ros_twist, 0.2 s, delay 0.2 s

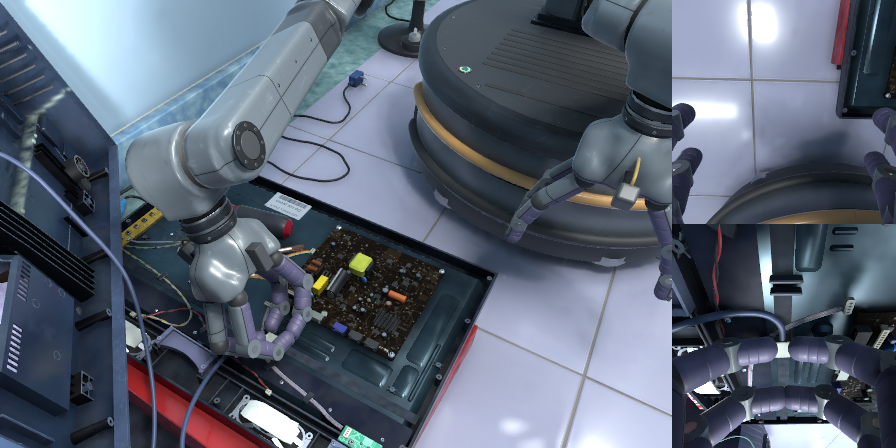R 664 -199 83, -1 46 -89, -100 -2 0, 7, tips 23 -14 156, 22 13 157, -22 7 156, -22 -7 156. L 422 96 203, 0 0 -100, 0 -100 0, 151, tips 22 88 176, 22 -88 176, -22 -88 176, -22 88 176. Camera 975 55 666, -63 -36 -69, -51 86 2

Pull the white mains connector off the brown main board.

right_twist: {linear: {x: 0.001, y: 0.001, z: -0.003}, angular: {x: 0.00, y: 0.00, z: 0.00}}
right_gripper: {position: 0.000}
right_thumb: {thumb_x: 0.000, thumb_y: -0.028, thumb_z: 0.016}
right_index: {index_x: 0.000, index_y: 0.053, index_z: 0.030}
right_middle: {middle_x: 0.000, middle_y: 0.038, middle_z: 0.023}
right_ring: {ring_x: 0.000, ring_y: -0.038, ring_z: 0.020}
left_twist: {linear: {x: 0.000, y: 0.000, z: 0.000}, angular: {x: 0.00, y: 0.00, z: 0.00}}
left_gripper: {position: 0.151}
left_thumb: {thumb_x: 0.000, thumb_y: 0.000, thumb_z: 0.000}
left_index: {index_x: 0.000, index_y: 0.000, index_z: 0.000}
left_middle: {middle_x: 0.000, middle_y: 0.000, middle_z: 0.000}
left_ring: {ring_x: 0.000, ring_y: 0.000, ring_z: 0.000}
